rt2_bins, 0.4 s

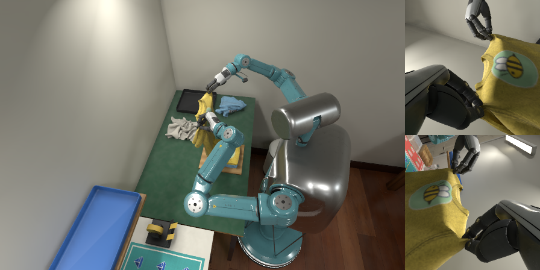R 553 -228 420, 59 31 -75, 11 89 45, 0, tips 13 48 121, 23 55 126, 4 49 123. L 488 14 422, 67 2 -75, -53 72 -45, 0, tips 17 -42 123, 22 -55 125, 5 -51 123. Base. Camera 164 594 1195, 30 -54 -78, -90 -43 -5

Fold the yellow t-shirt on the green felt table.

0 145 164 135 133 121 124 255 128 128 128 128 128 128 128 128 128 145 164 135 127 119 131 255 128 127 128 128 128 128 128 128 128 128 128 128
